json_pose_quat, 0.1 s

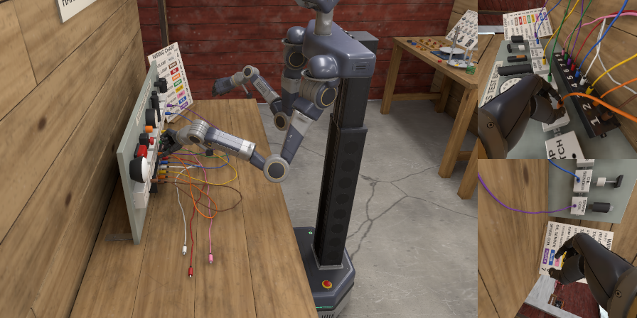R 423 -488 971, 32 -69 -64, 90 43 0, 13, tips 15 27 125, 15 66 125, 6 44 74, -10 41 66, -21 40 59. L 646 107 972, 76 2 -65, -2 100 0, 7, tips 15 -31 124, 16 -63 125, 6 -44 74, -10 -41 66, -22 -39 59. Base. Camera 424 1415 1733, -5 -85 -52, -100 6 0
{"right": {"position": [0.423, -0.488, 0.971], "rotation": [0.356, 0.485, 0.766, -0.228], "gripper": 0.013, "thumb": [0.015, 0.027, 0.125], "index": [0.015, 0.066, 0.125], "middle": [0.006, 0.044, 0.074], "ring": [-0.010, 0.041, 0.066], "little": [-0.021, 0.040, 0.059]}, "left": {"position": [0.646, 0.107, 0.972], "rotation": [0.420, -0.012, 0.907, 0.005], "gripper": 0.007, "thumb": [0.015, -0.031, 0.124], "index": [0.016, -0.063, 0.125], "middle": [0.006, -0.044, 0.074], "ring": [-0.010, -0.041, 0.066], "little": [-0.022, -0.039, 0.059]}, "base": [0.000, 0.000, 0.000]}

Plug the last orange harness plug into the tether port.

{"right": {"position": [0.422, -0.488, 0.971], "gripper": 0.012, "thumb": [0.015, 0.027, 0.124], "index": [0.015, 0.065, 0.125], "little": [-0.022, 0.040, 0.058]}, "left": {"position": [0.645, 0.108, 0.972], "rotation": [0.423, -0.010, 0.906, 0.005], "gripper": 0.001, "thumb": [0.015, -0.035, 0.124], "index": [0.016, -0.058, 0.125], "ring": [-0.010, -0.040, 0.066], "little": [-0.021, -0.039, 0.060]}}
